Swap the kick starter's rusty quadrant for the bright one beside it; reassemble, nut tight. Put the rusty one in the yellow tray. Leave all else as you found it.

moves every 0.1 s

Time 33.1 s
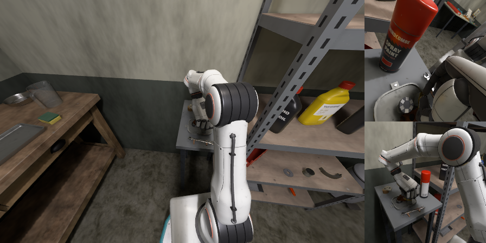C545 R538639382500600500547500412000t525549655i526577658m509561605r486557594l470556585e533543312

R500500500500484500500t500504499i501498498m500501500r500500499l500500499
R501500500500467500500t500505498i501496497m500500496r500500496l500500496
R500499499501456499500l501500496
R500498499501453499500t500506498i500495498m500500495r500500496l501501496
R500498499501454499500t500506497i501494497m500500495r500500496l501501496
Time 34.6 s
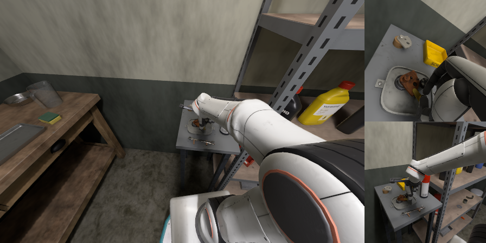C545 R538639383500600499545500589000t525550655i526578658m509562591r486559581l469559573e540530259

R501499498501506501500t500498500i500502500
R500500499501518501500t500497500i500503500
R500500500500532500500t500497500i499505500m500500502r500499502l501499502
R501500500500543500500t499499500m500500503r500499503l500499502
R501501500499549500500t500501499i500503499m500500508r500500505l501496504
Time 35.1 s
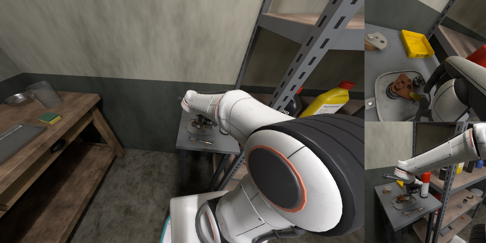C545 R538639382499600501585500553004t525548655i525584658m509562595r486558584l469558576e539530267

R500501500499550500500i500501499m500500507r500500505l501497505
R500501500498551500500t500501499m500500507r499500505l501499503
R500501499498553500500r499501505l501500503
R500502499498553501500m500500503r500500503l501500503
R500502499498554501500m500501503r500500503
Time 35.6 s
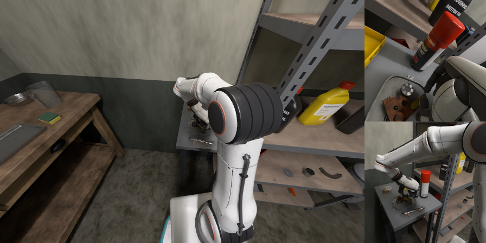C545 R538639382500600501591501459003t525549654i525585657m509561603r486558591l470555582e531535295

R501501499498554501500l500500503
R501501499499551501500r500499502
R501501499499533501500
hold
Rt500501500
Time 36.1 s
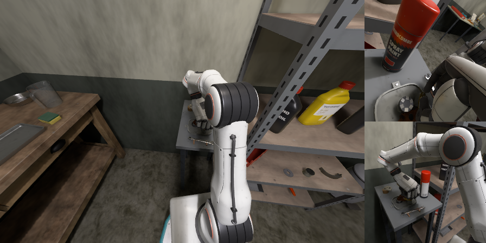C545 R538639382500600500552500414003t525549654i525585657m509562605r486557594l470555584e532542310

hold
R500500500500501501500t499502500i500497500
R500500500500506501500t499500500i501495500
R500500499500510500500t500499500i501495500
R501500499500507500500i500495500
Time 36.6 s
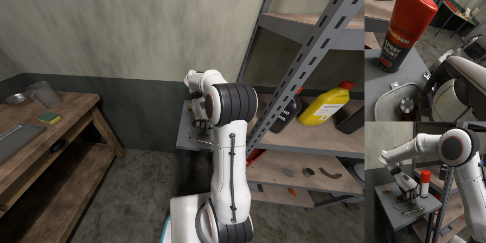C545 R538639382500600500543500410001t524549654i526580657m509562605r486557594l470555584e533543312

R501499499500501500500i500495500
R500499499500497500500i500495500
R500499499500493500500t500502500i500498499
R500499500500479500500t500504499i501497497m500500498r500500498l501501498
R500499500501462500500t500507498i501494496m500499495r500500496l501501496
